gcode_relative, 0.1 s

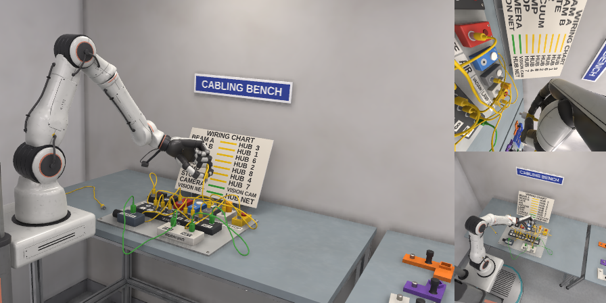R 581 -281 199, -13 -86 -50, 99 -14 0, 0, tips 26 51 154, 26 80 156, 9 64 89, -14 62 79, -31 59 72. Base. Camera -796 -1127 671, 85 48 -22, 50 -87 6

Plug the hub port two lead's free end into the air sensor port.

G91 G1 X12.0 Y13.9 Z-6.9 A-0.1 B0.3 C0.6 S0.0
M100 (thumb) 0.0 1.1 0.0
